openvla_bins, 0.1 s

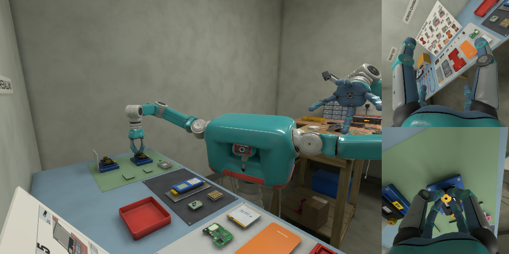R -282 129 1004, 4 98 20, 88 6 -47, 13, tips 0 -12 123, 13 0 123, 0 15 123, -14 0 123. L 411 -52 508, -70 51 -50, -60 -6 80, 126, tips 0 73 123, 73 0 123, 0 -73 123, -73 0 123. Base. Camera 370, -2 -98 -20

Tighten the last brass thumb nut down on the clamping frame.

128 128 128 129 173 138 0 128 129 128 127 128 127 128 127 127 129 128 127 128 128 128 128 128 128 255 128 128 128 128 128 128 128 128 128 128 128 128 128 128 128
